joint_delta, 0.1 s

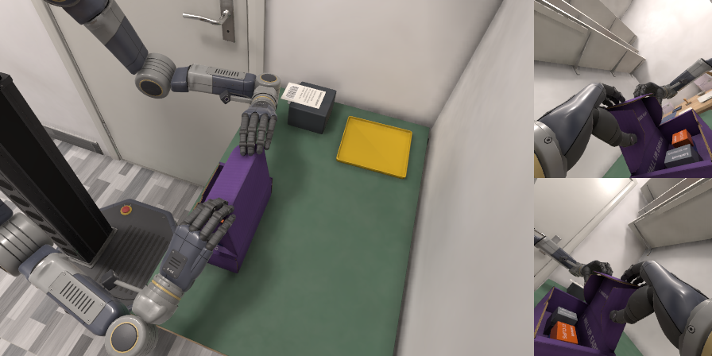R joints 18 29 -5 58 104 -91 -96, 536 -89 987, 24 87 -42, 5 42 90, 68, tips 13 7 125, 21 87 125, 5 93 125, -13 93 121, -27 87 109. L joints 24 30 -15 57 110 -89 -97, 537 91 987, 23 -88 -42, -6 42 -90, 72, tips 14 -4 125, 21 -88 126, 4 -93 125, -13 -93 121, -26 -86 110. Torso joints 621. Base. Camera 732 -381 1605, -18 56 -81, 94 33 2

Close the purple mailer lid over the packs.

R497501498497498500498501t502499500i500501500m500498500r500499500l500501501 L497522495493496503576482t501495500i500501500m500503500r500503500l499497499 B500500500
